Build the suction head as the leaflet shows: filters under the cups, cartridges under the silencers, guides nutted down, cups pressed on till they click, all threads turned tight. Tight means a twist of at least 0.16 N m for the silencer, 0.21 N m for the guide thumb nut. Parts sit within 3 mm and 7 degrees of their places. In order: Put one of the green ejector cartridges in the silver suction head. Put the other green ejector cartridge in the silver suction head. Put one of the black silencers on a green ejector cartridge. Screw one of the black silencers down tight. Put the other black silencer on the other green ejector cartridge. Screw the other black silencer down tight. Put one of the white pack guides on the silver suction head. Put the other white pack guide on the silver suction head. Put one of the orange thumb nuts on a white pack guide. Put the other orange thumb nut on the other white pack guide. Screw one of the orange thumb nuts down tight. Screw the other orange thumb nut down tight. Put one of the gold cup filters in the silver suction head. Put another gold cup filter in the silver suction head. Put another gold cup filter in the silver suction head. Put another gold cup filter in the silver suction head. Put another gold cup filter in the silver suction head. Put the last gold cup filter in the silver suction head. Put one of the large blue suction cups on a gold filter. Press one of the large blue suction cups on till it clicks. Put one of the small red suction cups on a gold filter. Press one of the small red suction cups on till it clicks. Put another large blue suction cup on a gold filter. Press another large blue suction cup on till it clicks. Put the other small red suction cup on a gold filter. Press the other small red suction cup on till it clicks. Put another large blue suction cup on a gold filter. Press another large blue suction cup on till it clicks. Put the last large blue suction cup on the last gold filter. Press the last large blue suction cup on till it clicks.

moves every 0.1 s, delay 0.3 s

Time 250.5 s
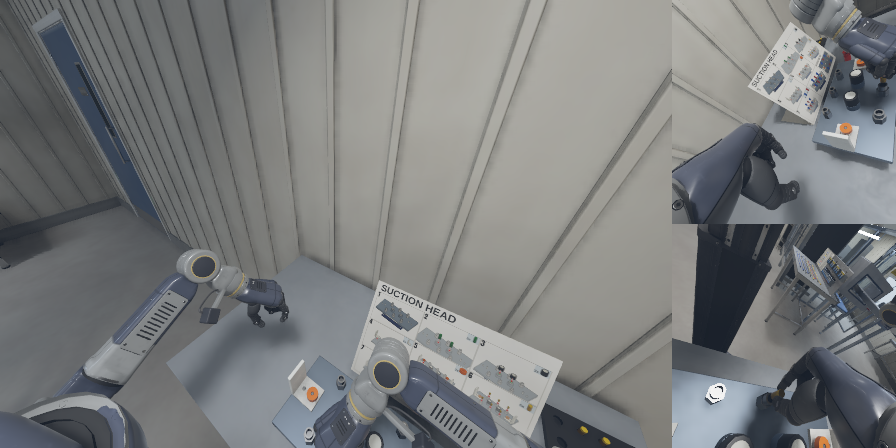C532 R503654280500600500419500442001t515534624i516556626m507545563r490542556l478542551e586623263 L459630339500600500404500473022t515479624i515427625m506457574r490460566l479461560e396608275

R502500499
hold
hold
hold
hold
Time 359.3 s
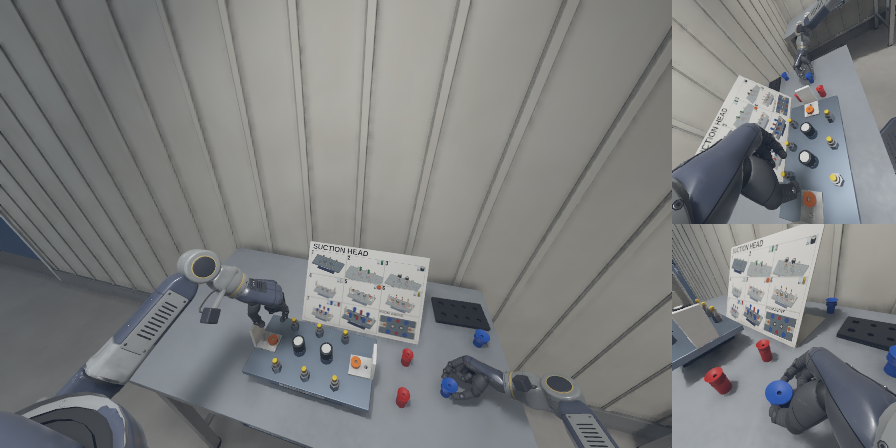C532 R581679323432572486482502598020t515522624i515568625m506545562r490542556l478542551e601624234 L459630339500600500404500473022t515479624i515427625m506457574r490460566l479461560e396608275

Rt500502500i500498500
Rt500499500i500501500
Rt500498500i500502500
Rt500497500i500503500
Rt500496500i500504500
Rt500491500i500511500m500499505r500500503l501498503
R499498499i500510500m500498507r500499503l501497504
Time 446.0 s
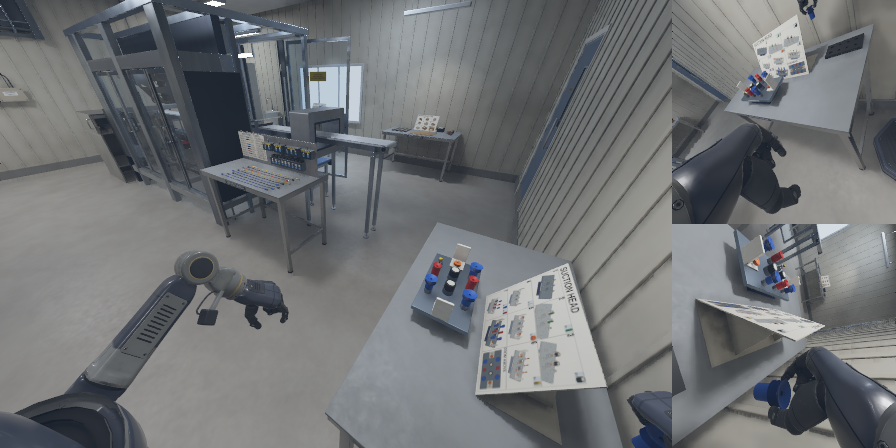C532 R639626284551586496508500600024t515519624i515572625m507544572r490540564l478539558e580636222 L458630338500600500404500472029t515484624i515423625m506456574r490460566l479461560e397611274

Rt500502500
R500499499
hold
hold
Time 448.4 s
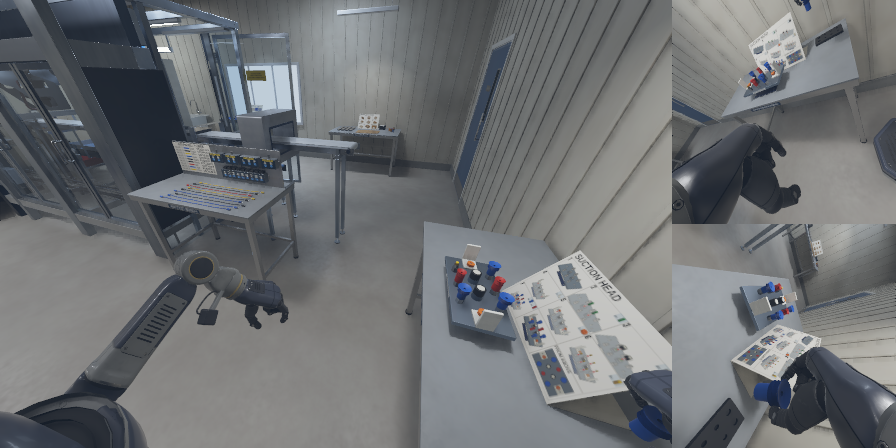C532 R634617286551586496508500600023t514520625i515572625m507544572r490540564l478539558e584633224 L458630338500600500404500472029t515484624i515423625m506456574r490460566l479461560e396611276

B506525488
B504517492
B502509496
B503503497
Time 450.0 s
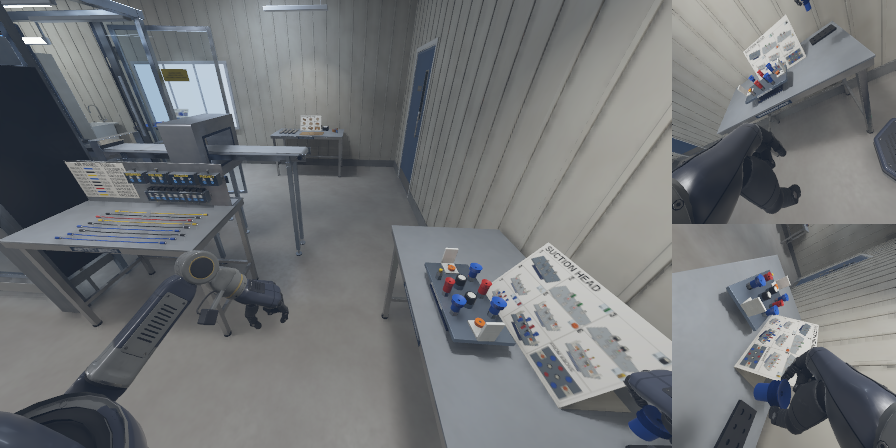C532 R634618286550586496508500600023t514520625i515572625m507544572r490540564l478539558e585633226 L458630339500600500404500472029t515484624i515423625m506456574r490460566l479461560e398611280

B559528450
B556527451
B553526453
Rt499502499 B550524457
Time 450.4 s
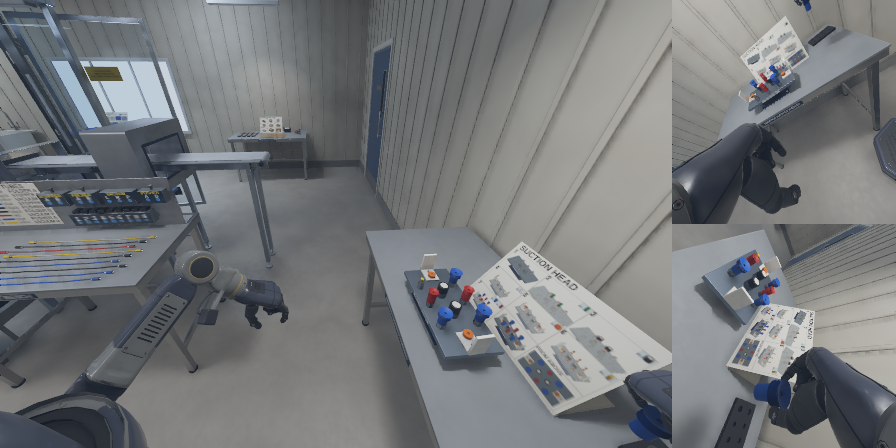C532 R634618286551586496508500600023t515520625i515572625m507544572r490540564l478539558e585633226 L458630339500600500404500472029t515484624i515423625m506456574r490460566l479461560e398611279

B546522461
B540519465
B533517471
B527514477
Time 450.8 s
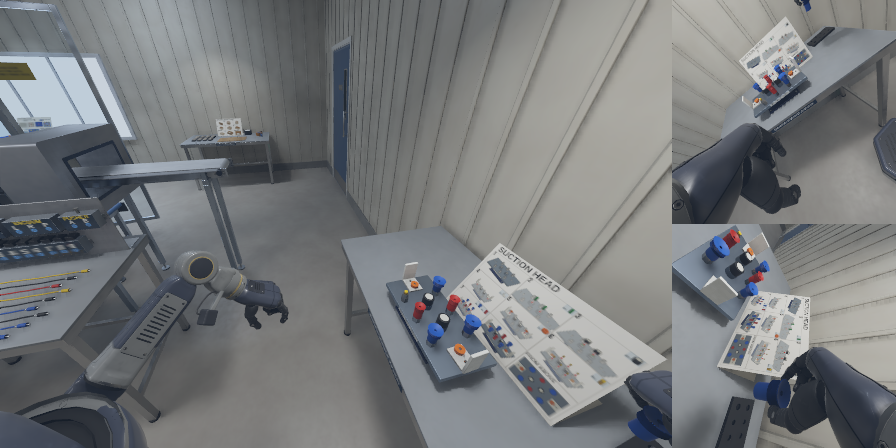C532 R634617285551586496508500600023t516520624i515572625m507544572r490540564l478539558e586633225 L458630338500600500404500472029t515484624i515423625m506456574r490460566l479461560e398611277

B520510483
B512506489
hold
hold
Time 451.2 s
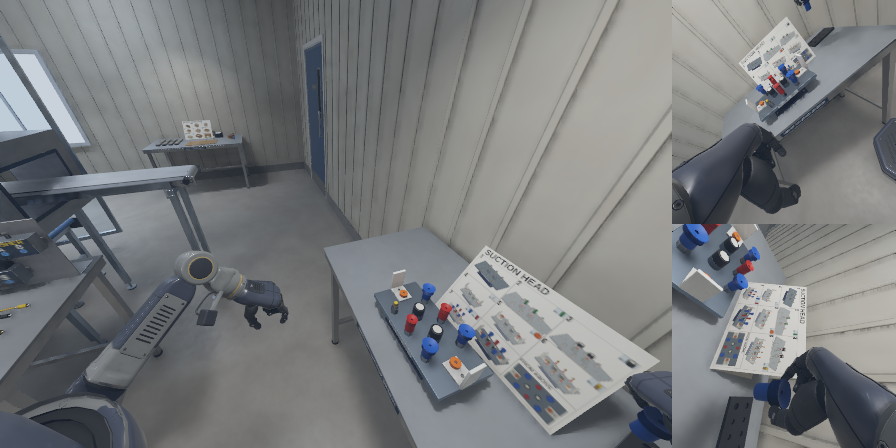C532 R634618285551586496508500600023t515520624i515572625m507544572r490540564l478539558e586633222 L458630338500600499404500472029t515484624i515423625m506456574r490460566l479461560e397611272

hold
hold
hold
hold
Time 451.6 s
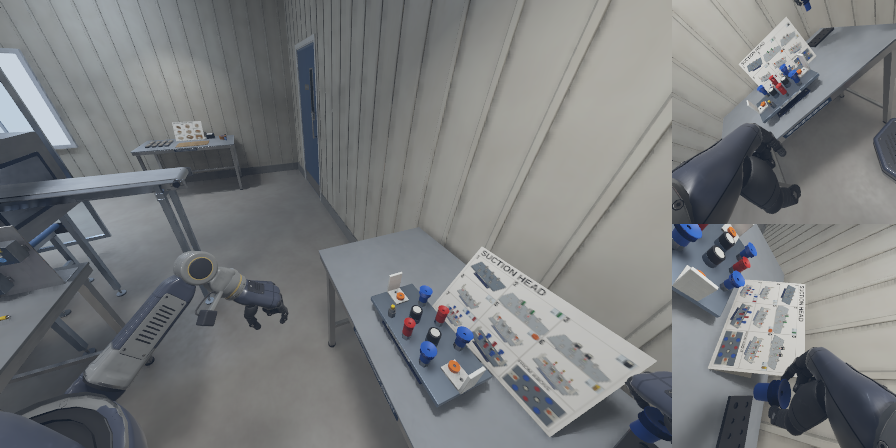C532 R634617285550586496508500600023t515520624i515572625m507544572r490540564l478539558e586633224 L458630338500600500404500472029t515484624i515423625m506456574r490460566l479461560e397611273

hold
hold
hold
hold
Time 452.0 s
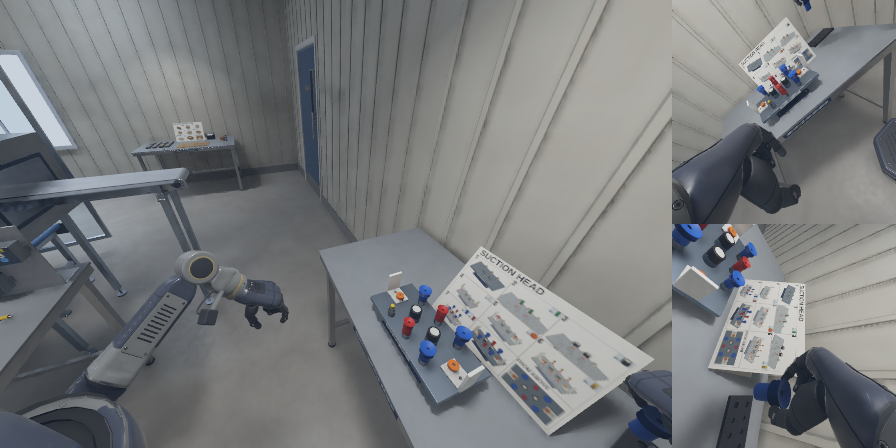C532 R634618286550586496508500600023t515520624i515572625m507544572r490540564l478539558e586633224 L458630338500600500404500472029t515484624i515423625m506456574r490460566l479461560e397611274

R492502507
R483504517500499500500
R474507527
R467509533500499500500
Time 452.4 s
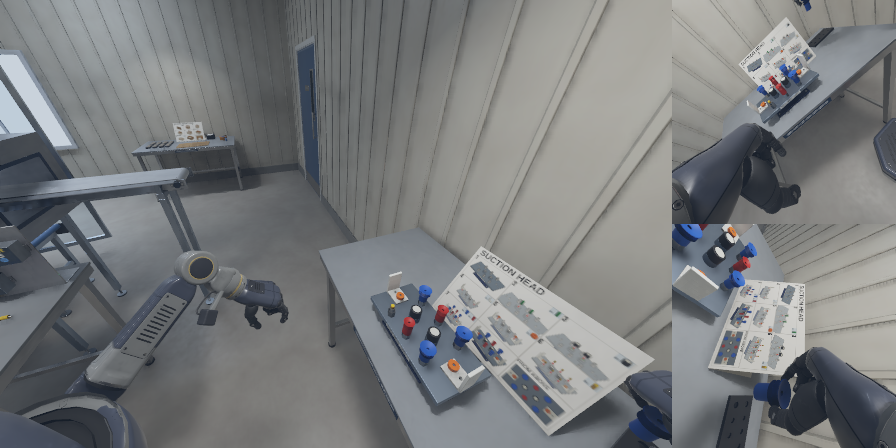C532 R634618286550586496508500600023t515520624i515572625m507544572r490540564l478539558e585634225 L458630338500600500404500472029t515484624i515423625m506456574r490460566l479461560e397611274

R464509535500498500500
R463509536
R464510536501498500500
R464509536
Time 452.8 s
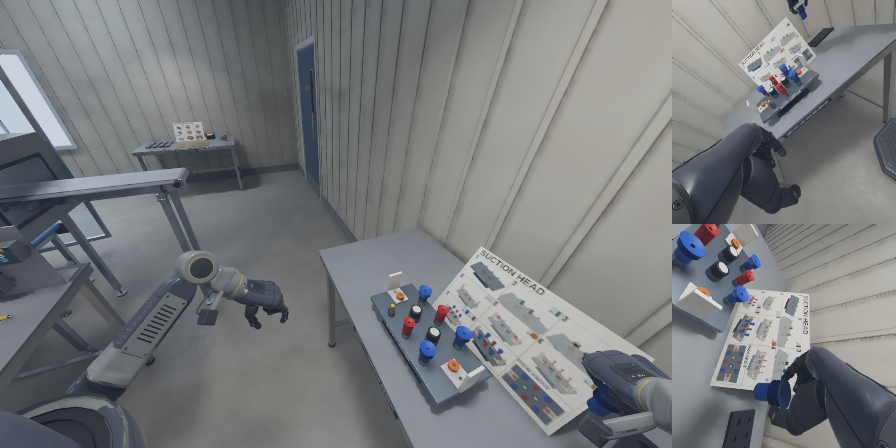C532 R621621299550586496506500600023t515520624i515572625m507544572r490540564l478539558e583635229 L458630338500600500404500472029t515484624i515423625m506456574r490460566l479461560e397611274

R464510536500498500500e508494520
R464510536
R465509535501499500500
R465509535501498500500
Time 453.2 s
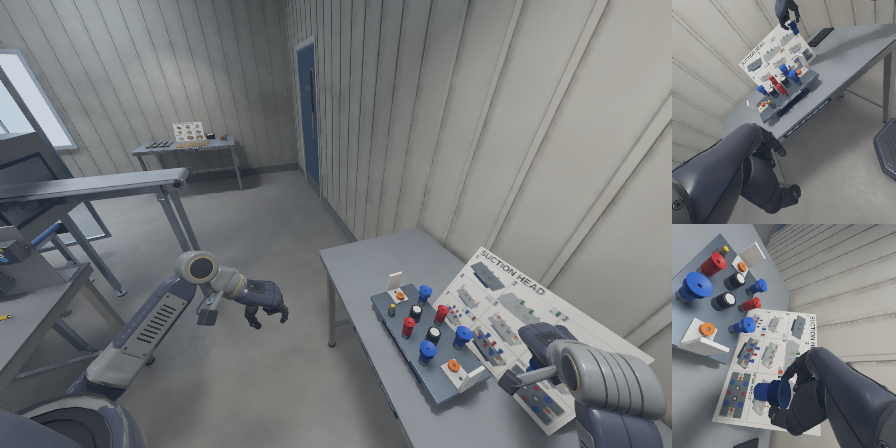C532 R605626316551586498504500600023t515520624i515572625m507544572r490540564l478539558e585633237 L458630338500600500404500472029t515484624i515423625m506456574r490460566l479461560e397611274

R465509536
R464509536501498500500
R464509536501498500500
R464510535500498501500e495486533
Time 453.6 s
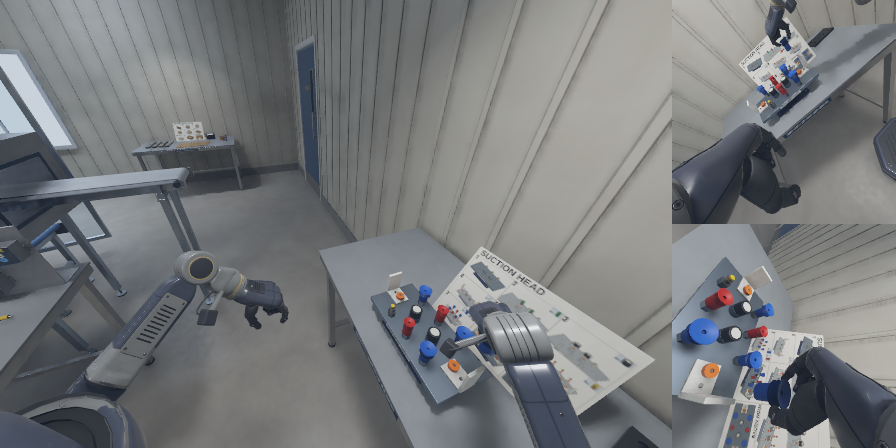C532 R591630330551586499502500600023t515520624i515572625m507544572r490540564l478539558e586631246 L458630338500600500404500472029t515484624i515423625m506456574r490460566l479461560e397611274

R465509535500498501500e493484533
R465509536501498500500e488484533
R465509536501498500500
R465509536
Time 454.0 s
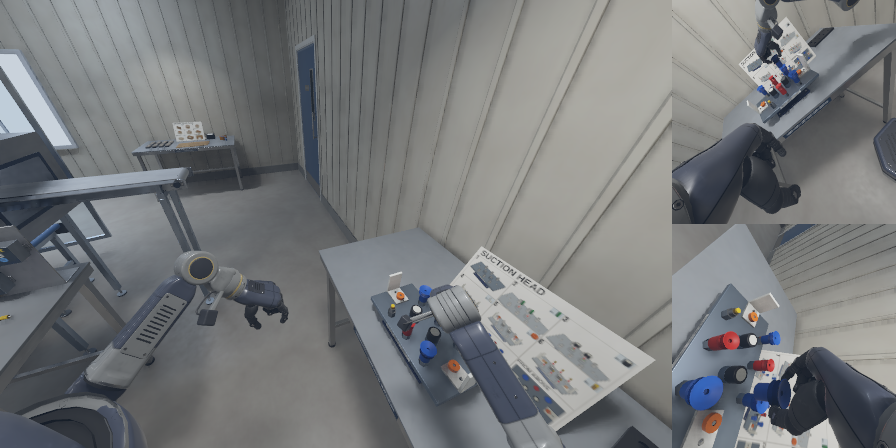C532 R575634346551586500500501600023t515520624i515572625m507544572r490540564l478539558e584625261 L458630338500600500404500472029t515484624i515423625m506456574r490460566l479461560e397611273

R465511535501498501500
R467513532
R477516523501498500500
R488517512
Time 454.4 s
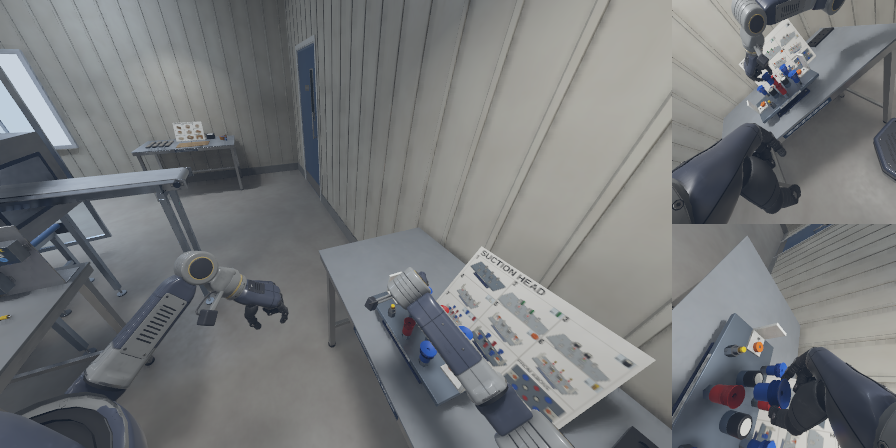C532 R559638363551586501498501600023t515520624i515572625m507544572r490540564l478539558e577617275 L458630338500600500404500472029t515484624i515423625m506456574r490460566l479461560e397611273

R497511504
hold
R502500498
hold
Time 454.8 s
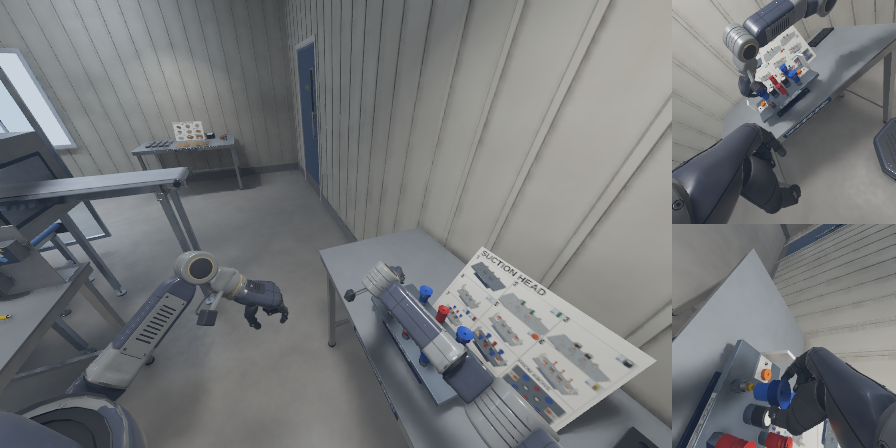C532 R548646374551586502495500600023t515520624i515572625m507544572r490540564l478539558e568613283 L458630338500600500404500472029t515484624i515423625m506456574r490460566l479461560e398611273

hold
hold
hold
R502499498
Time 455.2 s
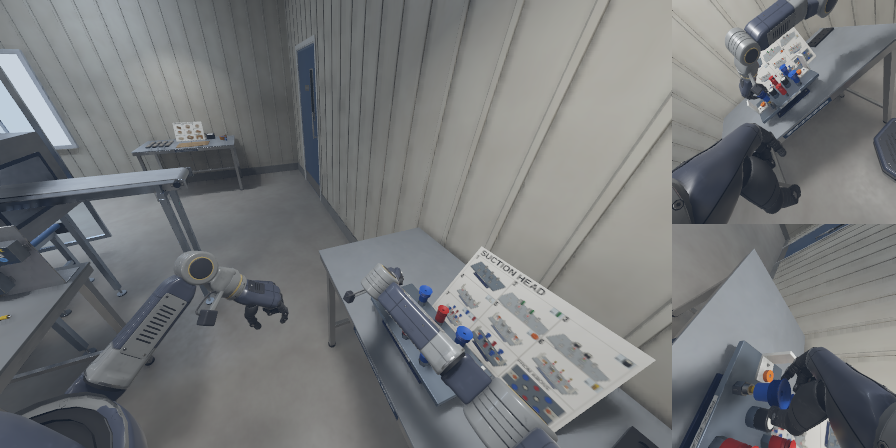C532 R548646374551586503495500600024t515520624i515573625m507544572r490540564l478539558e568613283 L458630338500600500404500472029t515484624i515423625m506456574r490460566l479461560e398611273

hold
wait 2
R501503500
R501507500
R501509500
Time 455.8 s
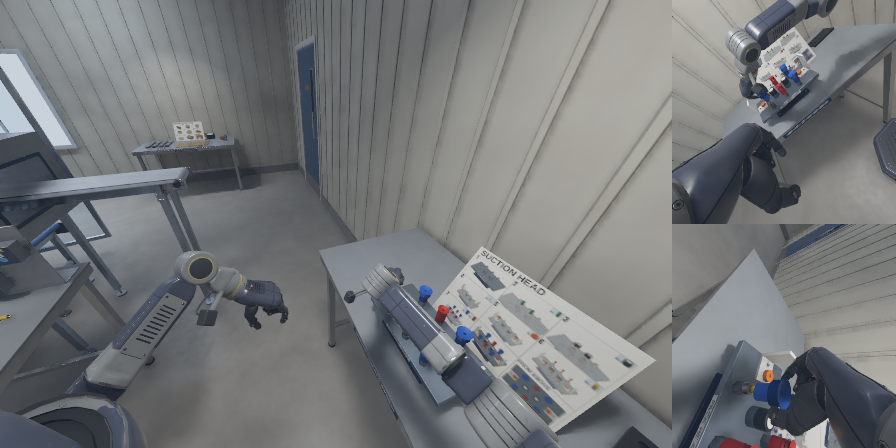C532 R548646374551586503495500600024t515519624i515573625m507544572r490540564l478539558e568613282 L458630338500600500404500472029t515484624i515423625m506456574r490460566l479461560e397611273

R501508500
R501505499
hold
R501499498501500501500
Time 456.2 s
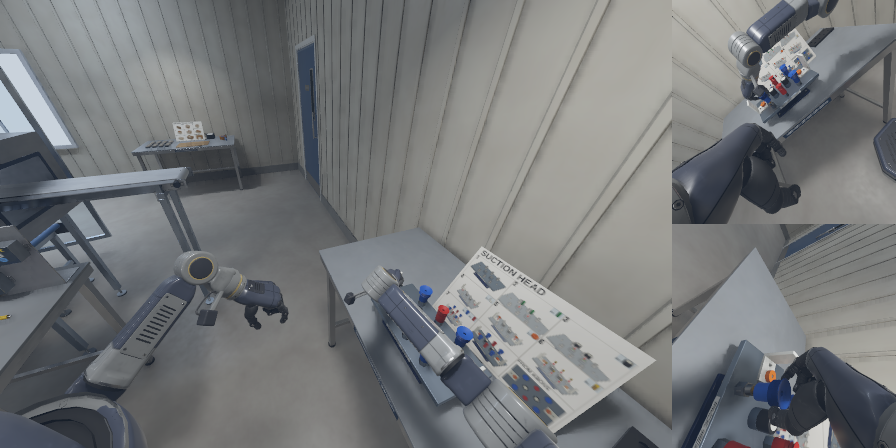C532 R548650375551586502495500600024t515519624i515573625m507544572r490540564l478539558e568614282 L458630338500600500404500472029t515484624i515423625m506456574r490460566l479461560e398611273

hold
R501499499
hold
R501500499
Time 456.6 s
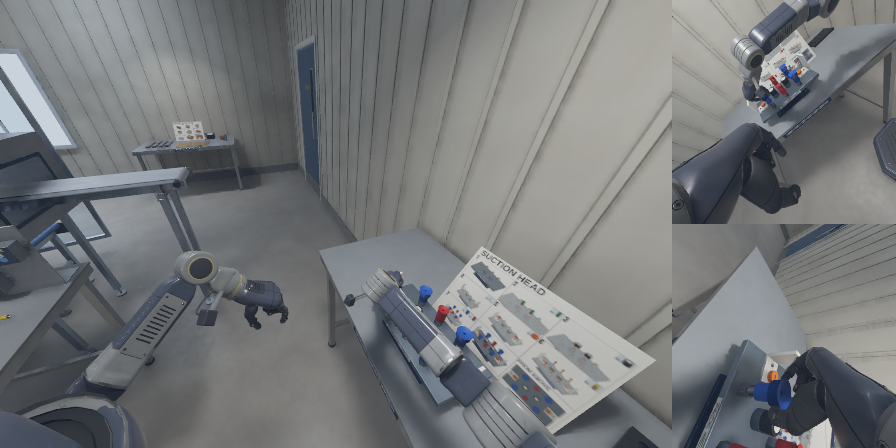C532 R548651375550586503495499600024t515519624i515573625m507544572r490540564l478539558e568614282 L458630338500600500404500472029t515484624i515423625m506456574r490460566l479461560e398611273

hold
R501502498
R501504499
R501504499
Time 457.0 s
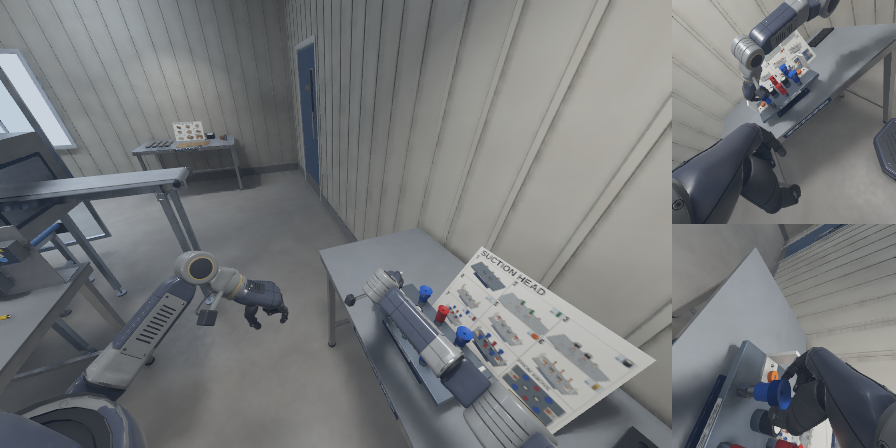C532 R548651375550586503495499600024t515519624i515573625m507544572r490540564l478539558e568614282 L458630338500600500404500472029t515484624i515423625m506456574r490460566l479461560e398611273

R500504499
R500505498
R500504498
R501504499
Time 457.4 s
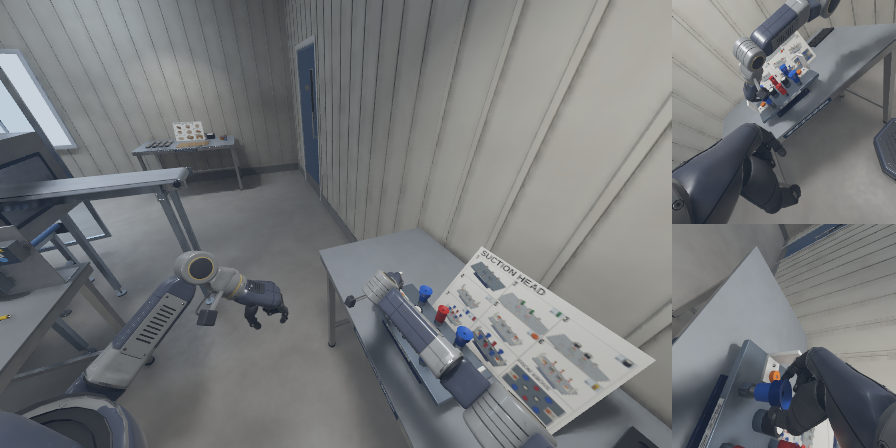C532 R548653375550586503495499600024t515519624i515573625m507544572r490540564l478539558e568615281 L458630338500600500404500472029t515484624i515423625m506456574r490460566l479461560e397611273

R501504499
hold
hold
hold
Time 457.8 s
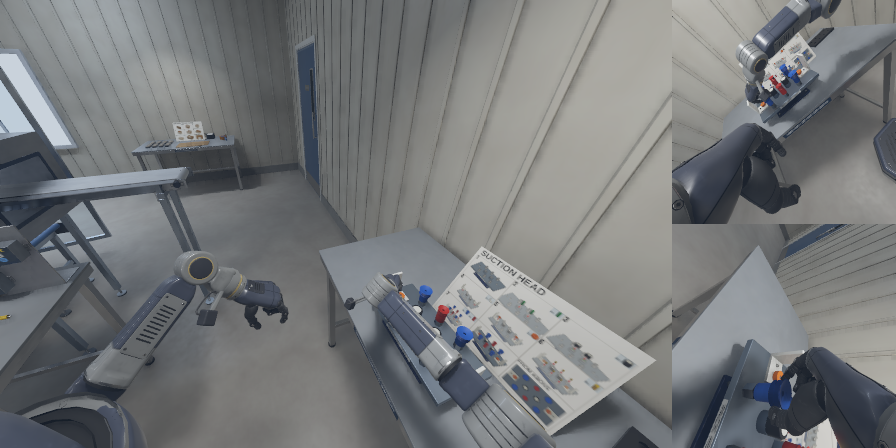C532 R548655375550586503495499600024t515519624i515573625m507544572r490540564l478539558e567615281 L458630338500600500404500472029t515484624i515423625m506456574r490460566l479461560e398611273

Rt500501500i500498500
Rt499500500i500499500
Rt500498500i500502500
Rt500497500i500503500
Rt500496500i500505500
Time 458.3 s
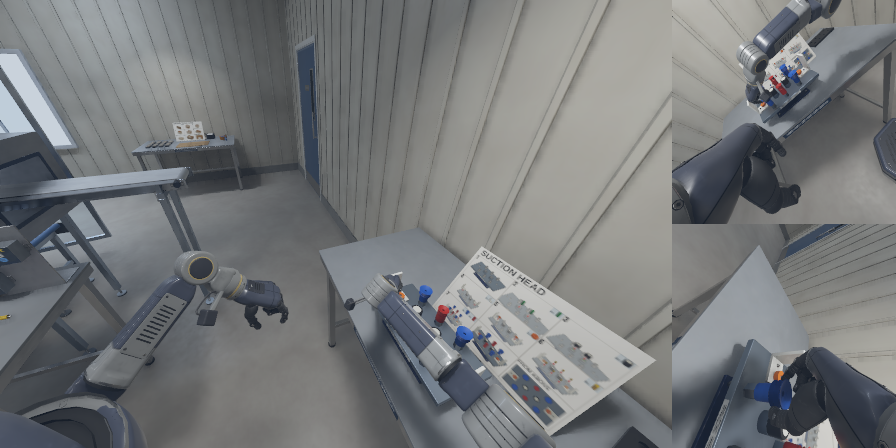C532 R548655375550586503495499600025t515519624i515573625m507544572r490540564l478539558e567615281 L458630338500600500404500472029t515484624i515423625m506456574r490460566l479461560e398611273

R501497498t500496500i500506500m500500501r500500501
R501487498l500500501
R501479499500500501500m500500502r500500502e504492506
R502483499499500507500
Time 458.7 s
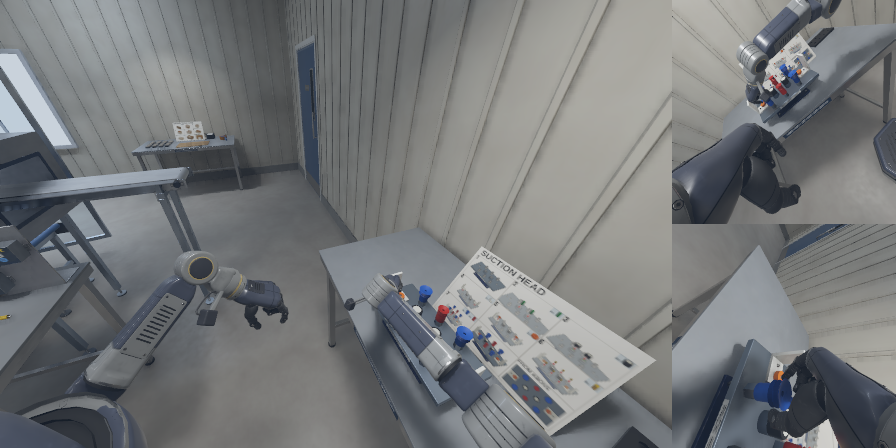C532 R548655375550586503495499600030t514516624i515577625m507544572r490540564l478539558e567615281 L458630338500600500404500472029t515484624i515423625m506456574r490460566l479461560e398611273

R503493498499500514500l501500501
R504498498499500517500
R504499498499500518500
R504498498499500517500
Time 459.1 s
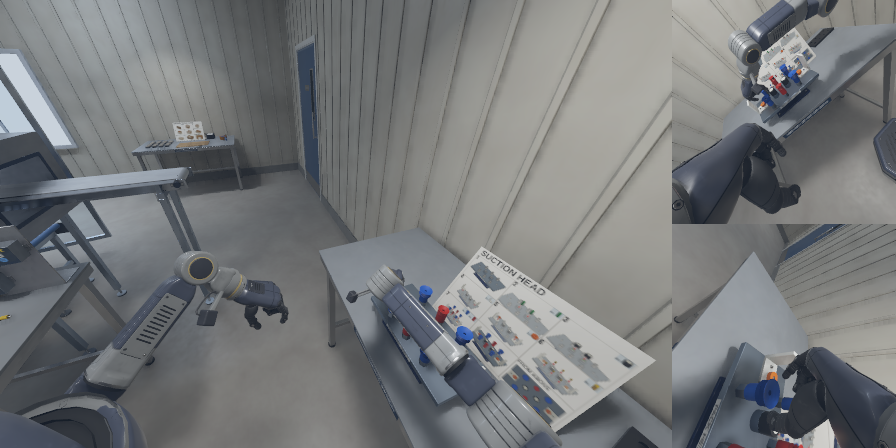C532 R549649375541591502495500600034t514514624i515580625m507544574r490540566l478539559e570614281 L458630338500600500404500472029t515484624i515423625m506456574r490460566l479461560e398611273

R503499499499500517500
R503499499499500517500
R504499498499500516500
R503499498500500510500
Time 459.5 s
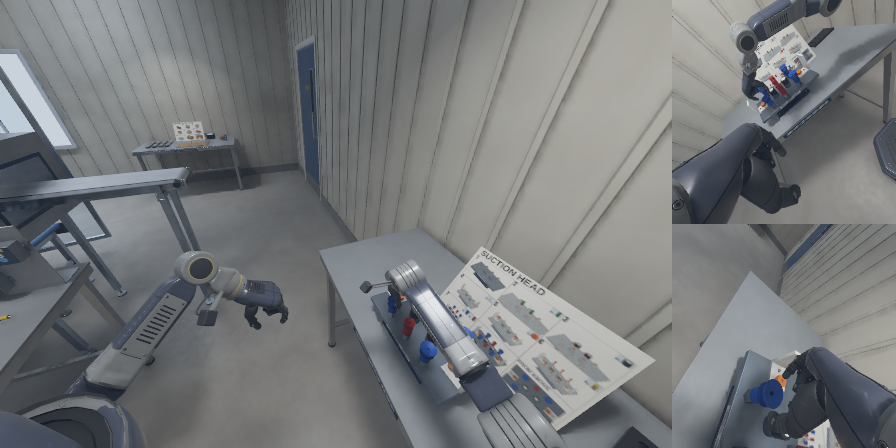C532 R549649375515599500495500600034t514513624i515580625m507544574r490540566l479539559e573616278 L458630338500600500404500472029t515484624i515423625m506456574r490460566l479461560e397611273

hold
hold
Rt501504500i500496500
Rt501512500i500488500
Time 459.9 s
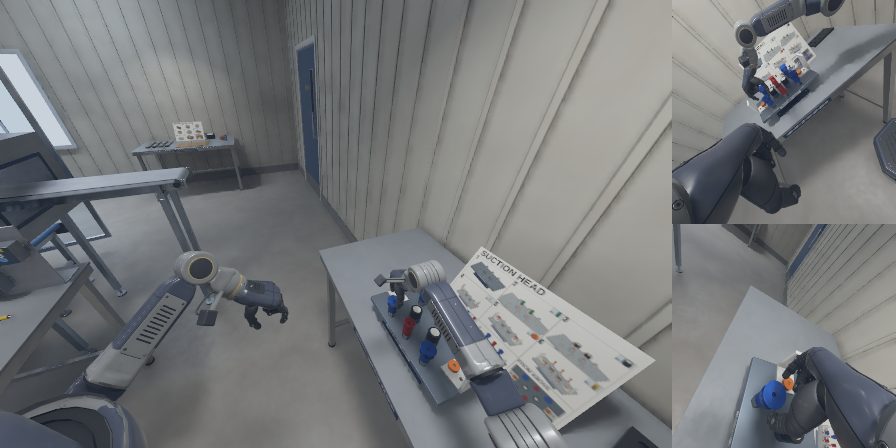C532 R549649374500600500495500600034t514513624i515580625m507544574r490540566l479539559e575618276 L458630338500600500404500472029t515484624i515423625m506456574r490460566l479461560e397611273

Ri500488500
Rt500510500i500488500
Rt500508500i500494500
Rt500502500i500496500
Rt500503500
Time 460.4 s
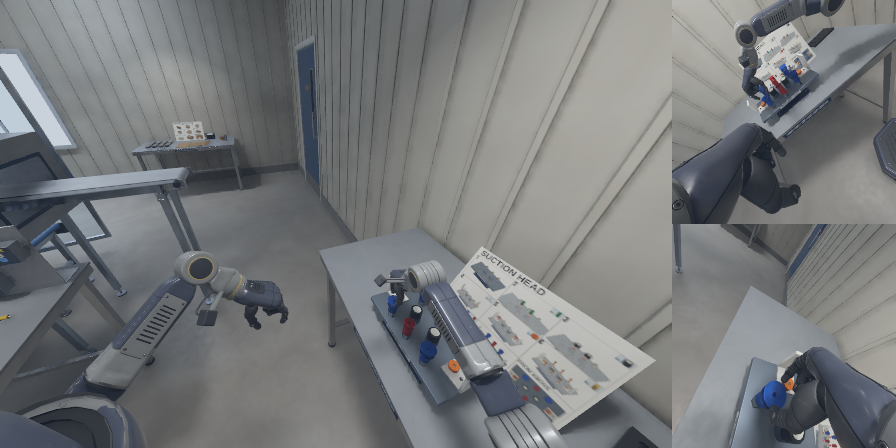C532 R549649374500600500495500600020t515523624i515570626m507544574r490540566l479539559e575618276 L458630338500600500404500472029t515484624i515423625m506456574r490460566l479461560e398611273

Rt499500500i500497500m500500499
Rt500501500r500500499l500500499
Rt500501500i500500499m499500500r499500500l500500501
R501504499i500501500m500500501r499500500l500500501
R501510499t500501500r500500501
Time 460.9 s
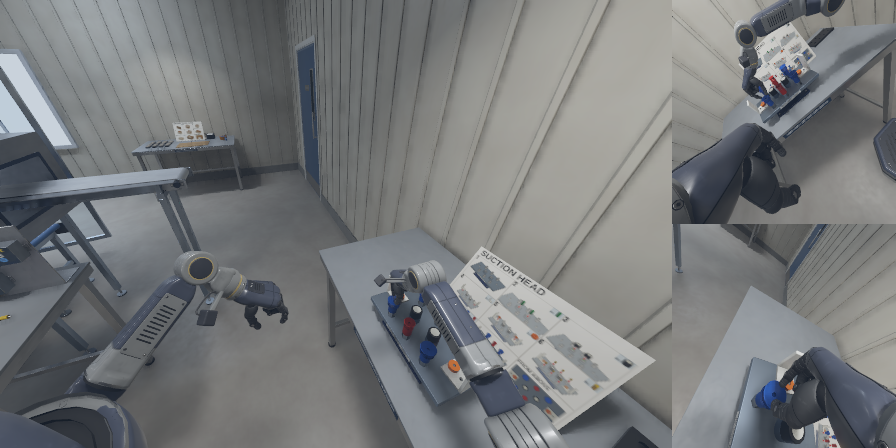C532 R549649374500600500495500600010t515529624i515563626m507544574r490540566l479539559e575618276 L458630338500600500404500472029t515484624i515423625m506456574r490460566l479461560e397611273

R500512498
R500516497
R501516498t500501500
R502516498i499503500l500500499
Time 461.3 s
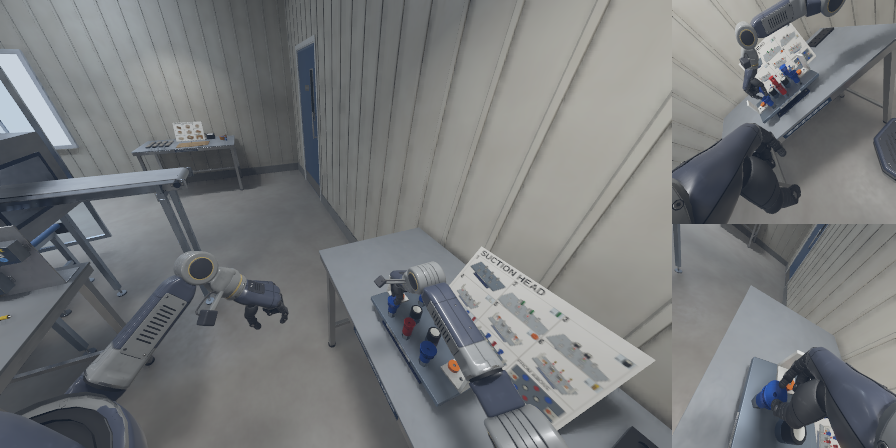C532 R549650375500600501495499600009t515529624i516562625m507544574r490540566l479539560e575618276 L458630338500600500404500472029t515484624i515423625m506456574r490460566l479461560e398611274

Rt500502500
hold
R501514498t500497501i499509501
R501505498t500486500i499519500
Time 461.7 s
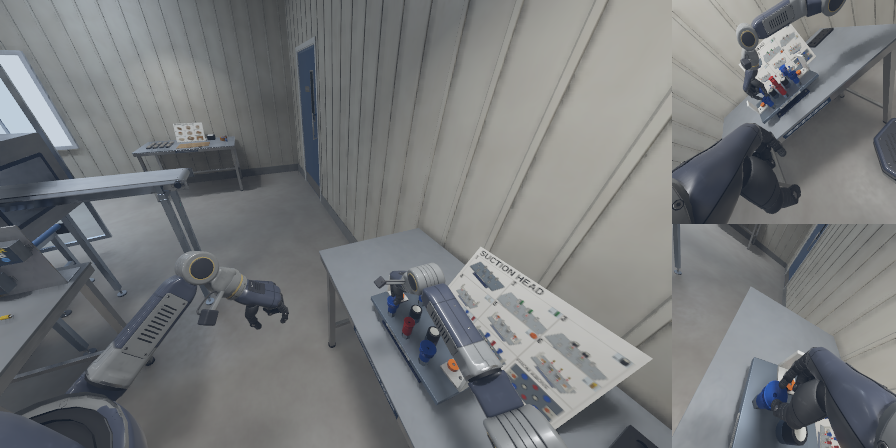C532 R549651376500600501495499600009t515529624i515562625m507544574r490540567l479539560e575618278 L458630339500600500404500472029t515484624i515423625m506456574r490460566l479461560e398611275

R502495498t501475500i500530500
R502485498t500476500i500530499
R502475495t500490500i500509500
R508470482501501501500t500501500i500495501
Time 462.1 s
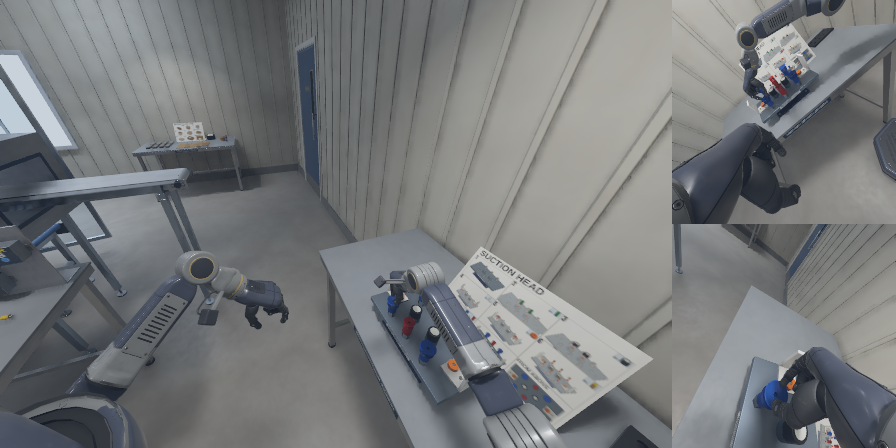C532 R549650375500600499495501600021t515522624i515573625m507544574r490540567l478539559e575618277 L458630339500600500404500472029t515484624i515423625m506456574r490460566l479461560e398611274

R517470470500502501500i500492501e515505488
R523480462500502500500i500495500
R526490458500502500500
R527495456499502500500
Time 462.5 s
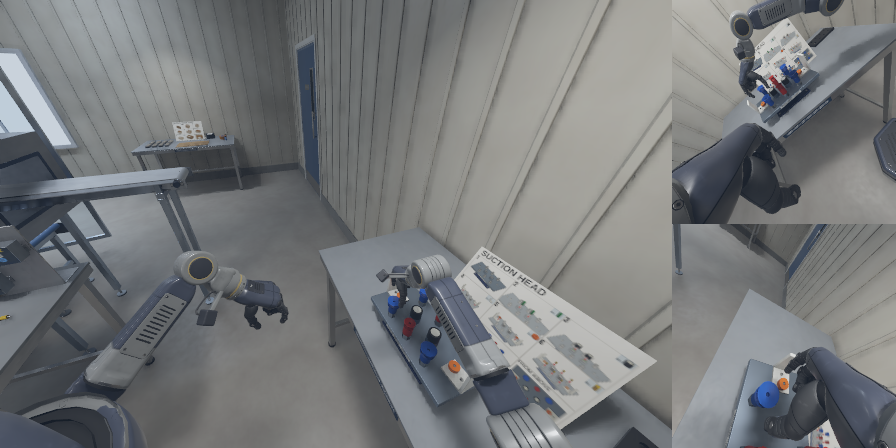C532 R550642371500600500496500600045t515507624i515589625m507544574r490540567l478539559e576618275 L458630338500600500404500472029t515484624i515423625m506456574r490460566l479461560e397611273

R527495455499502500500
R526495455499502500500
R526495455499502500500
R526495455499502500500
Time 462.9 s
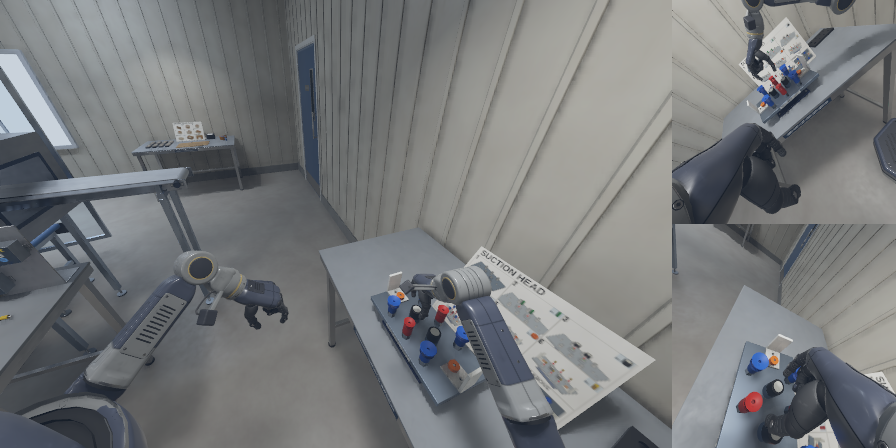C532 R562635352500600501499499600040t515509624i515584625m507544574r490540567l478539559e581627260 L458630338500600500404500472029t515484624i515423625m506456574r490460566l479461560e397611273

R526496455499502500500
R527496455499502500500
R527495455499502500500
R526495456499502500500
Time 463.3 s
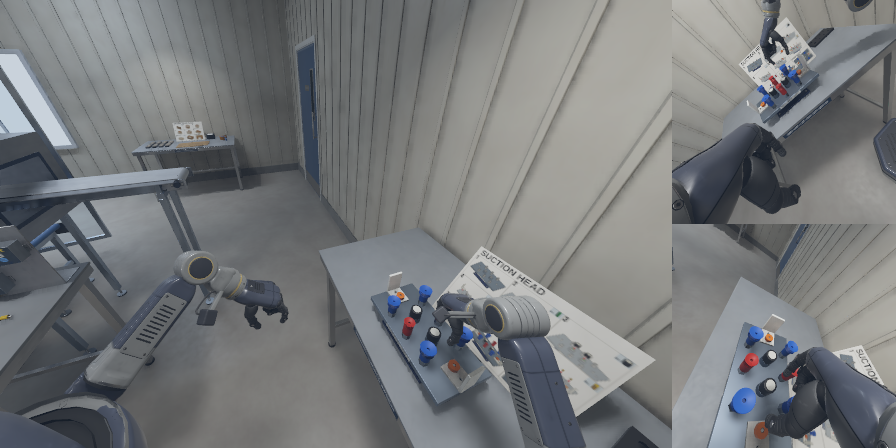C532 R574633333500600501503499600040t515509624i515584625m507544574r490540567l478539559e580633247 L458630338500600500404500472029t515484624i515423625m506456574r490460566l479461560e397611274

R525496457499502500500
R521497465
R514498476499501499500
R507499487
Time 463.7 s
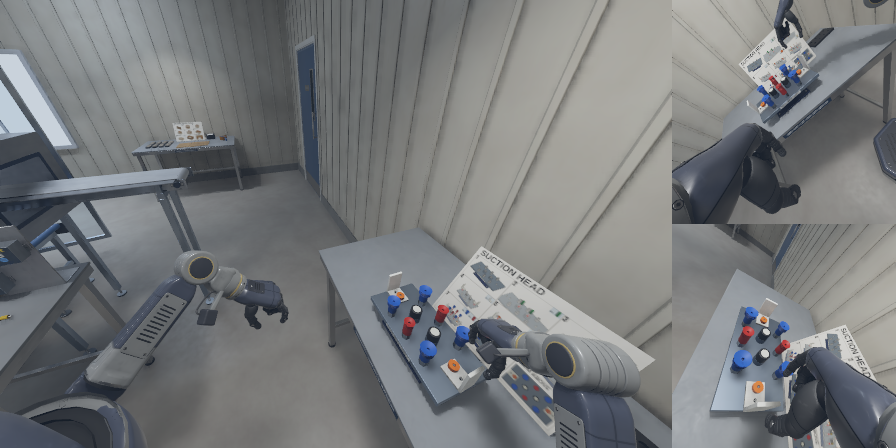C532 R585631314499600501506499600040t515509624i515584625m507544574r490540567l478539559e575637236 L458630338500600500404500472029t515484624i515423625m506456574r490460566l479461560e397611274

hold
R501500499
hold
hold
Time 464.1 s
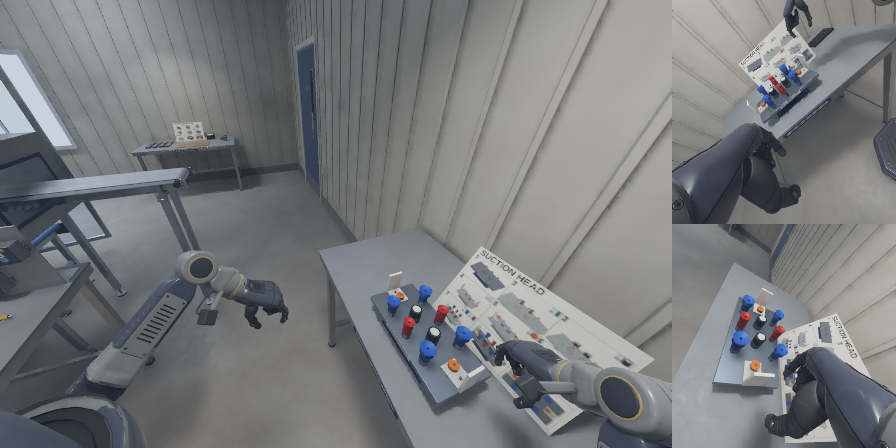C532 R590630305500600500508500600040t515509624i515584625m507544574r490540567l478539559e573638234 L458630338500600500404500472029t515484624i515423625m506456574r490460566l479461560e397611274

hold
hold
hold
hold
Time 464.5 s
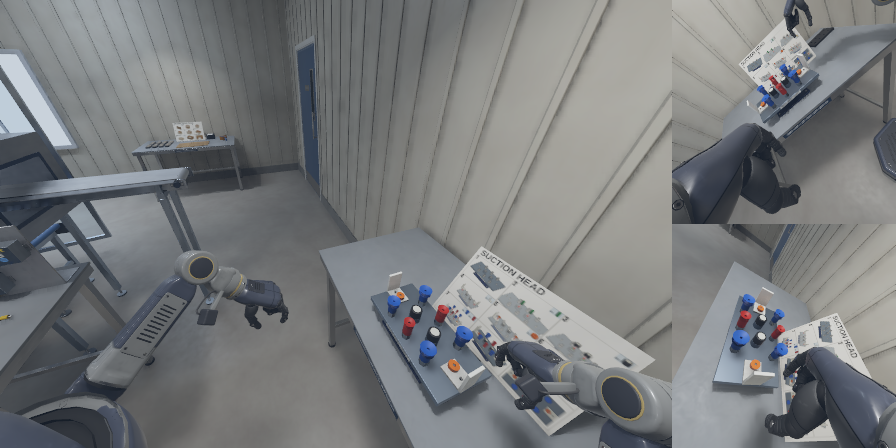C532 R590630305500600500508500600040t515509624i515584625m507544574r490540567l478539559e573638234 L458630338500600500404500472029t515484624i515423625m506456574r490460566l479461560e397611274

hold
hold
hold
hold
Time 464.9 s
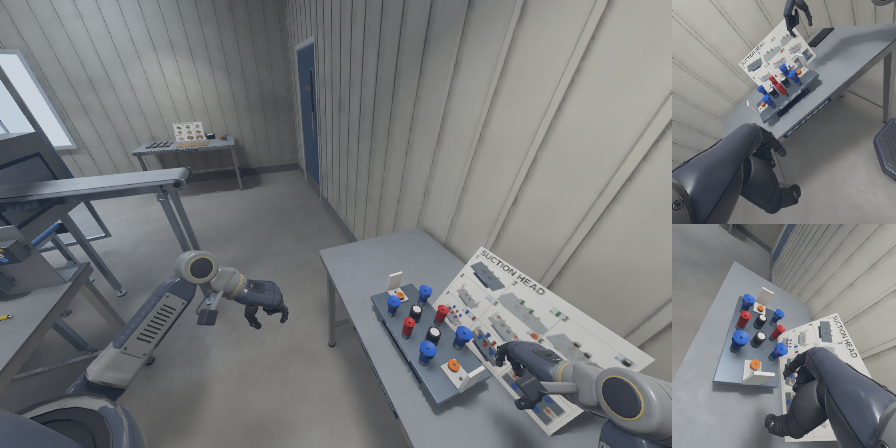C532 R590630305500600500508500600040t515509624i515584625m507544574r490540567l478539559e573637234 L458630338500600500404500472029t515484624i515423625m506456574r490460566l479461560e397611274

hold
hold
hold
hold
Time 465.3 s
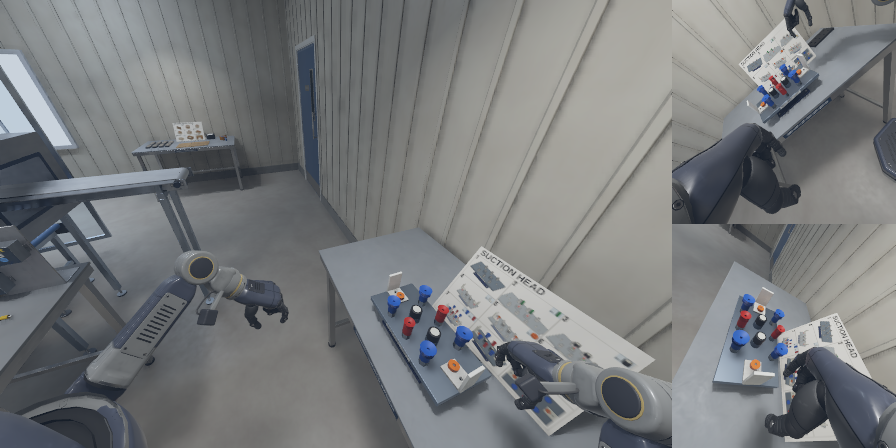C532 R590630305500600500508500600040t515509624i515584625m507544574r490540567l478539559e573637234 L458630338500600500404500472029t515484624i515423625m506456574r490460566l479461560e397611274

done
